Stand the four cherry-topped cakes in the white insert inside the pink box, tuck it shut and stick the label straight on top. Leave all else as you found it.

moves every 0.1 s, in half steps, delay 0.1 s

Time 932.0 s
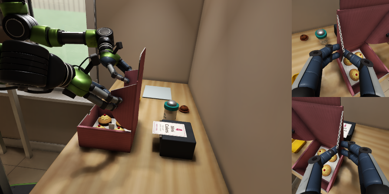C525 R479555358577557528534500406000t500490644i512508646m488506644e357516327 L483555404572557460452500413001t500510644i512491646m488492644e366518436

R480516524505510487500t500506497m500497499 L474516479494490487500
R471520514505504483500 L468522487493496486500
R466528510506500481500 L465528497492500482500
R463532507507498477500 L464534499491502479500
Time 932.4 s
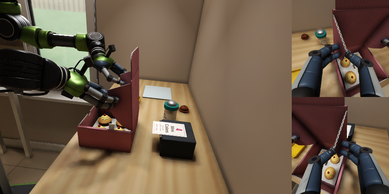C525 R475558361584548525529500404001t500490645i512510646m488505644e349514325 L479558402579549462456500410002t500511644i512490647m488493644e358518436

R461540506508498475500 L461540500490502477500
R461546506509498473500 L462546498488504476500
R463550507509498473500 L464552499486504475500
R465554506507498473500 L466556499487502473500
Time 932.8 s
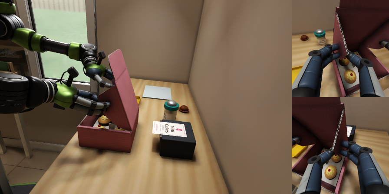C525 R469564362590534527529501404001t500489645i512509646m488505644e344513325 L472564402584534458456500410001t500510644i512490647m488493644e352518435

R473554504507498473500 L470556499488502476500
R478552502506498474500t500508497i500485494 L477552499490502477500i500516493
R485546500506498479500 L485546500491502479500
R488542497506498481500 L488542504492502482500i500514495
